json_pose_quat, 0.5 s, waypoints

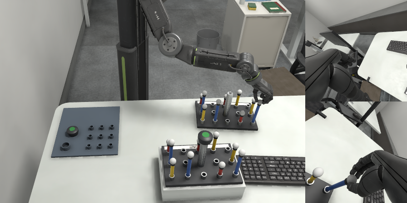R 643 -237 154, 2 -1 -100, 96 27 1, 14, tips 13 25 104, 20 51 105, 6 52 105, -9 36 47, -18 36 43. L 565 -68 613, 0 0 -100, -100 0 0, 81, tips 13 10 103, 18 -89 104, 3 -90 105, -11 -90 102, -24 -88 86. Base. Camera 677 -1301 957, -35 68 -64, 89 46 1
{"right": {"position": [0.643, -0.237, 0.154], "rotation": [0.008, 0.605, 0.796, 0.002], "gripper": 0.014, "thumb": [0.013, 0.025, 0.104], "index": [0.020, 0.051, 0.105], "middle": [0.006, 0.052, 0.105], "ring": [-0.009, 0.036, 0.047], "little": [-0.018, 0.036, 0.043]}, "left": {"position": [0.565, -0.068, 0.613], "rotation": [0.000, -0.707, 0.707, 0.002], "gripper": 0.081, "thumb": [0.013, 0.010, 0.103], "index": [0.018, -0.089, 0.104], "middle": [0.003, -0.090, 0.105], "ring": [-0.011, -0.090, 0.102], "little": [-0.024, -0.088, 0.086]}, "base": [0.000, 0.000, 0.000]}

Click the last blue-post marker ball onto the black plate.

{"right": {"position": [0.639, -0.232, 0.143], "rotation": [0.027, 0.604, 0.796, -0.007], "gripper": 0.000, "thumb": [0.014, 0.032, 0.102], "index": [0.020, 0.047, 0.103], "middle": [0.005, 0.047, 0.103], "ring": [-0.009, 0.036, 0.046]}, "left": {"position": [0.565, -0.067, 0.613]}}
